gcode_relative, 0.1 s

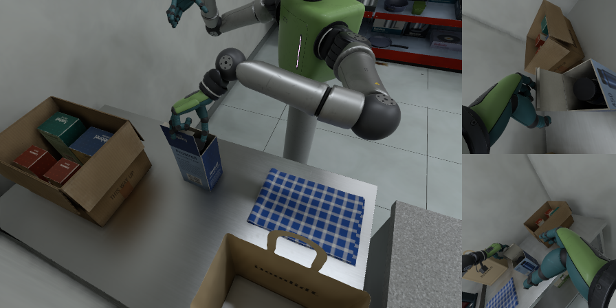R 453 -115 420, 7 93 -36, 99 -10 -8, 96, tips 15 -12 123, 21 106 124, 4 106 125, -13 107 122, -28 104 102. L 590 300 282, 28 35 -90, -90 43 -11, 45, tips 15 -6 125, 15 -88 126, 6 -44 74, -10 -40 66, -21 -39 59. Camera 613 806 783, -17 -62 -77, -93 35 -8

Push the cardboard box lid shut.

T2 G91 G1 X-9.4 Y-8.0 Z-2.9 A0.0 B0.0 C0.0 S44.4
